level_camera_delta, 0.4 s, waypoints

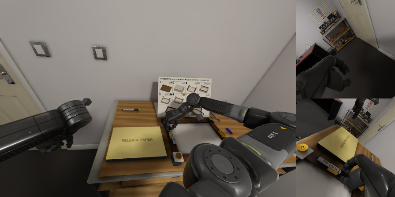R 171 480 405, 0 100 -3, -99 0 -10, 10, tips 15 33 124, 24 59 126, 6 59 125, -10 43 56, -22 42 51. L -313 408 229, -5 100 1, 100 5 3, 17, tips 15 -31 124, 23 -63 125, 6 -63 125, -10 -40 66, -21 -39 59. Base. Head -50 30. Camera 537, 4 55 83, 100 -7 0

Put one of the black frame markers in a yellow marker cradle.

R500503500500499500490t501510497i499495498m499496499r500500500l501498501 L500500500500500500499t500500500i500500501m500499499r500500499l500500500 B500500501 E504500
